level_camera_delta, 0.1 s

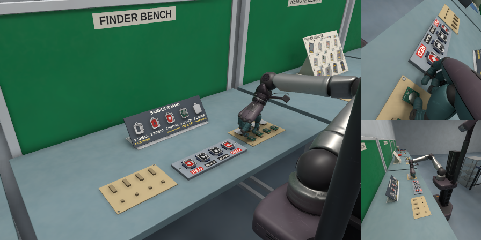R 282 597 1019, 0 100 0, -78 0 -63, 15, tips 17 26 108, 17 68 108, 6 43 74, -10 40 66, -21 39 59. Base. Camera 625, -1 46 89, 100 1 0

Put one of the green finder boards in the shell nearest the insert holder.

R506505504500499500502t500499499i500502500m500500500r500500500l500500500 B500500500
